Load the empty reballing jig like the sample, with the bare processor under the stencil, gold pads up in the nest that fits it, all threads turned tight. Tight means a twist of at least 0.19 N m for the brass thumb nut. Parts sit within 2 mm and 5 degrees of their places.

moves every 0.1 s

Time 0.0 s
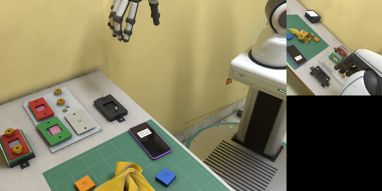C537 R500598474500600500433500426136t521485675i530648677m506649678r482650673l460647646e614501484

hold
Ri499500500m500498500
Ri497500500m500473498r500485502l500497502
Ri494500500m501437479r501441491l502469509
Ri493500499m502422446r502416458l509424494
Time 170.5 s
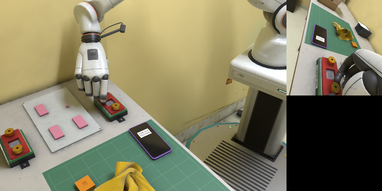C537 R465653451500600499512499401015t525540654i525591657m509562605r486557594l470555584e548542483

Rt500502500i500495500
R501499500t499503500i500495500
Rt500503500i500499500
Rt500504500i500501500
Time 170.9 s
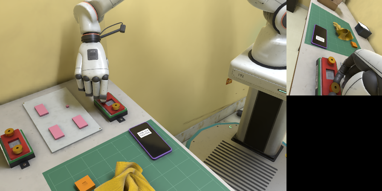C537 R465653451500600499512499401010t524544654i525588657m509561605r486557594l470555584e548542483

Rt500504500
Rt500501500
Rt500505498i501492497m500500498r500500498l501500499
Rt502512494i503484493m500500496r500500496l501501496
Rt502519491i504479489m500500495r500500496
Rm500500495r500500496l501501496
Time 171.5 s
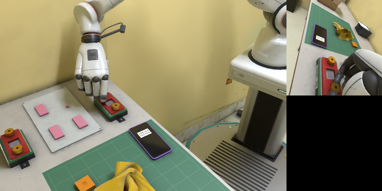C537 R465653451500600499512499401006t524547654i526586656m509562601r486557590l470556581e548542483

Rt502519492m500500495r500500496l501501496
Ri504481491m500500496r500500496
Rm500500496r500501496l500501497
Rm500500496r500501496l500501497
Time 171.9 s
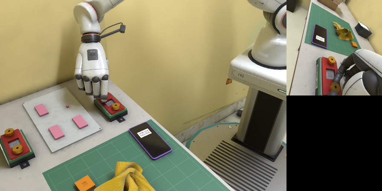C537 R465653451500600499512499401005t524547654i528586656m509562596r486558586l470557577e548542483

hold
Rt503519491m500500496r500501496l500501497
R502499500500501500500
R502499501501508500500m500501497r499501497l500501498
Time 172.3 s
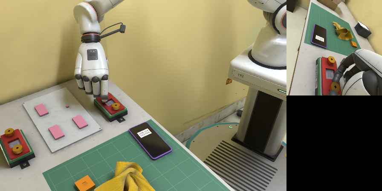C537 R465653451500600499511499401005t525547654i528586656m509562591r486559581l469559574e548542483

R502499501501515500500
R502499501500519500500m500502499r499502499
R502499501500520501500
R501499501500520501500
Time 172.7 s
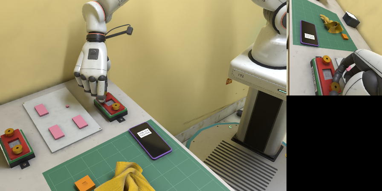C537 R465653452501600500486500401006t523547654i529586656m509564589r485560580l469559573e552536483

R502499501500520501500
R502499501500520501500t506519492i500481490r500501499
R502499500501520501500
R501498500501520500500
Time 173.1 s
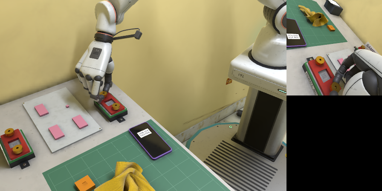C537 R465653452500600500458500409007t522547654i525586656m509564589r486561580l469559573e558529483

R501498501500520500500
R501499501500520501500
R501499501501520501500t507520491
R501498501501520501500
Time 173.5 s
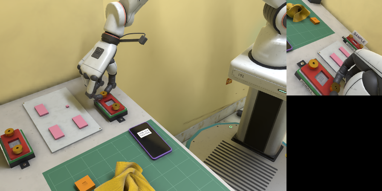C537 R465653452501600500433500426007t522547654i525586656m509564589r486561580l469559573e563524481

R501499501501518501500
R501499501500512501500
hold
hold
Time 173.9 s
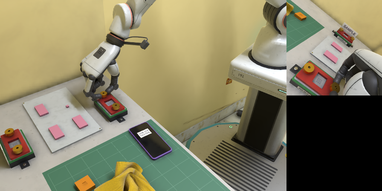C537 R465653452500600499421500439007t522547654i525586656m509564589r486561580l469559573e566521480

Rt506515493i503486493
Rt502505498i501495498
Rt500499500i500501500
Rt500499500
Rt500498500i499501500
R501499500t500498500i499502500
Rt500494500i499506500m500499502r500499502l500499502
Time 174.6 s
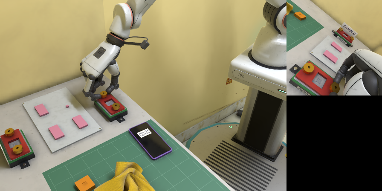C537 R465653452500600500421500439011t522544654i525588656m509564589r486561580l469559573e566521480

Rt501494500i499507500m500499508r500498506l500499504
Rt501497500m500497510r500498505l500498504
Rt502499500i500502500m500498510r500498509l501498508
R501499500500498500500m499500508
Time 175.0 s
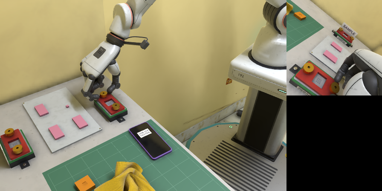C537 R465653452500600500421500439018t523539654i524595656m509561599r486558586l469557578e566521480

R501499500500492500500r500499507l500500504
R501499500500485500500m500501503r500500503l501500502
R500499500500481500500i500499500m500500502r500500503l501500502
R500500500500480500500
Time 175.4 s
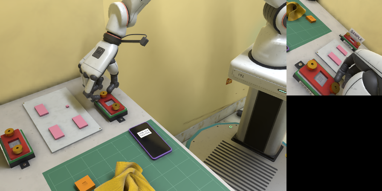C537 R465653452500600500434500425018t524539654i524595656m509562605r486557593l470556583e563524481

R500499500500480500500l500499502
R501499500499481499500l500499501
R501499501499481499500
R501500501500481500500
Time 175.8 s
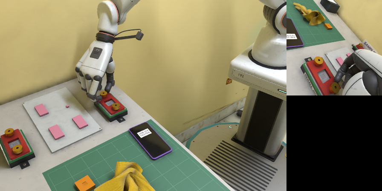C537 R465653452500600500459500409018t524539654i524594656m509561605r486557594l469555585e558529483

R501500500500481500500
R501499499500482499500
R501499500499489499500
hold
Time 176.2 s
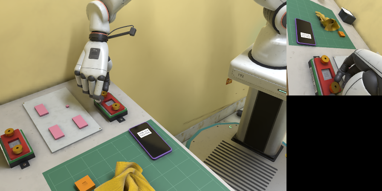C537 R465653452500600500483500402018t524539654i524594656m509561605r486557594l469555585e553534483

R501499500
Rt500503500i500497500
Rt500505500i500495500
hold
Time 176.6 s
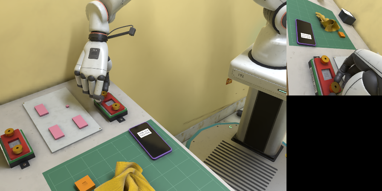C537 R465653452500600500483500402013t524542654i524591657m509561605r486557594l469555585e553535483

Ri500495500
Rt500502500i500495500
Ri500499500
Rt500502500
Rt501502499i501495498r500500499
Rt501509496i502487495m500500496r500500496l501501497
Rt502516492i504481490l501501496
Rt502518492i504480490m500500495r500500496
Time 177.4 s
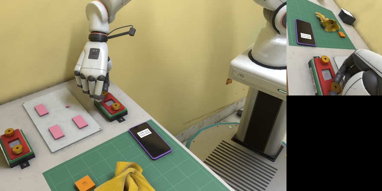C537 R465653452500600500482500402007t524546654i525587656m509561602r486557591l470556582e553535483

Rt503519492i504480490m500500495r500500496l501501496
Rr500500496
Rm500500496r500501496l501501497
Rm500500496r500501496l500501497
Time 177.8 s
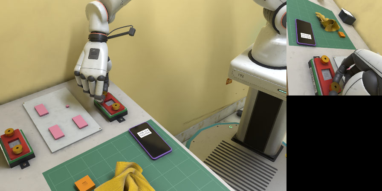C537 R465653452500600500483500402006t524546654i527586656m509561597r486558586l470557578e553535483

hold
Rm500500496r500501496l500501497
R502499501500502500500m500501496r499501496l500501497
R502499501500508500500
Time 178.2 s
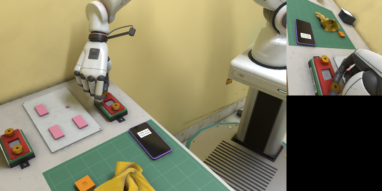C537 R465653452500600500482500402006t524547654i527586656m509562592r486559582l469559574e553535483

R501498501501515500500m500502498r499502498l500501498
R501498501501519501500
R502499501500520501500
R502498501500520501500
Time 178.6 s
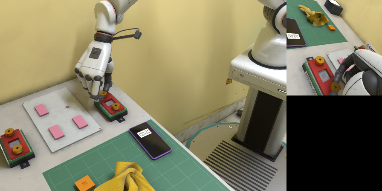C537 R465653452501600500458500409007t522546654i527586656m509564590r485560580l469560572e558529483

R502498501500520501500
R502499500500520501500
R502499500501520500500t507518492m500500499r500501499
R502498500501520500500
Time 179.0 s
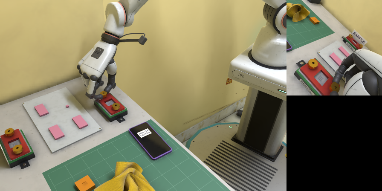C537 R465653452501600499433500426006t521547654i527585656m509564590r485560580l469560572e563524481

R502498500501518501500
R502498500501511501500
Rt508519491i501483491
R501498501500501501500
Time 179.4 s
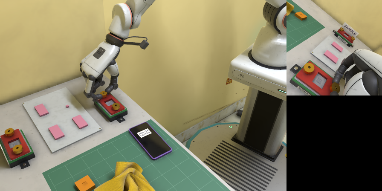C537 R465653452501600500421500438006t521547654i527585655m509564589r486561579l469560572e566522480

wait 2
Rt507514494i502487495
Rt503505498i501495498
Rt500499500i500501500
Rt500499500
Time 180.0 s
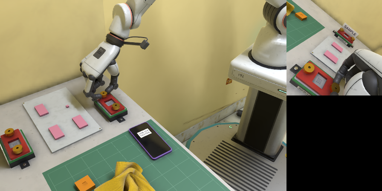C537 R465653452500600500422500438008t520545654i526586656m509564589r486561579l469560572e566521480

R501499501t501498500i500501500
Rt501498500i500501500
Rt501494501i499506499m500499503r500499502l500499502
Rt501492501i498510500m500499508
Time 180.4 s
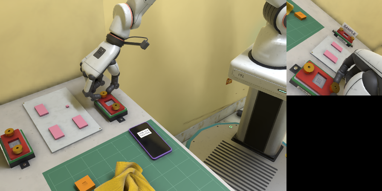C537 R465653452500600500421500439015t521541655i525591656m509563591r486560581l469559573e566521480

Rt502494500i498510500m500497510r500497508l501497507
Ri499504501m500499510r500498506l502496506
Rt502500500m500500508l501498507
Rm500501506r500500503l501499505
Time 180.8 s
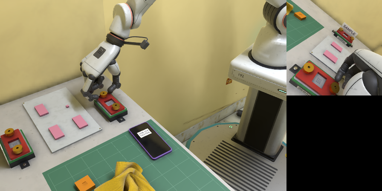C537 R465653452500600500421500439022t523537654i524597656m509562603r486558587l469555581e566521480

R501498500t501498500i500501500r500500503l500501504
R501489500t500497500i500503500r500500503l501500503
R501479500r500500503
R502472502t498493506i498507506r500500503
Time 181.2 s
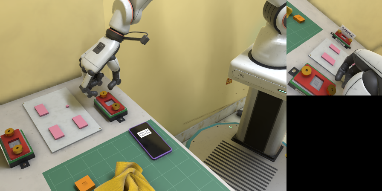C537 R465647452500600500421500439026t523534655i524600657m509562605r486558591l470555584e568520480

R504469504t496490515i498511517
R508464507500502500500t498487520i498511519r500499502
R511460511500503499500t501489515i500507513
R512458513500503499500t502494507i500506506
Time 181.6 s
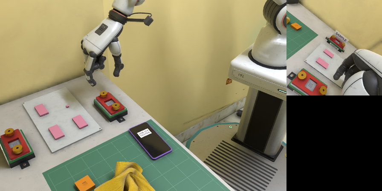C537 R469632456500600500419499441047t522519675i522613677m509562605r486557594l470555584e578513481

R511461513t500497502
R509469510500501500500t500499500
R507479507500501499500t500497500i500501500
R504490503t500498500
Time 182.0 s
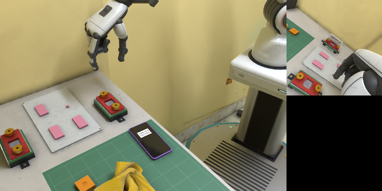C537 R472620459500600499418499443052t522517676i521617678m509562605r486557594l470555584e587508482

R501496501
hold
hold
hold
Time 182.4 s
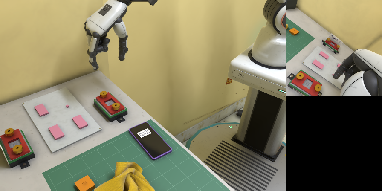C537 R472620459500600500418500443052t522516676i521617678m509562605r486557594l470555584e587508482

hold
hold
hold
hold
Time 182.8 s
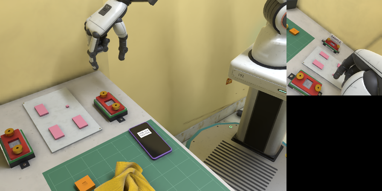C537 R472620459500600500418500443052t522516676i521617678m509562605r486557594l470555584e587508482

hold
hold
hold
hold
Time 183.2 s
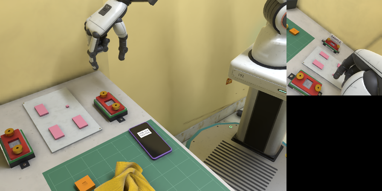C537 R472620459500600500418500443052t522516676i521617678m509562605r486557594l470555584e587508482

done
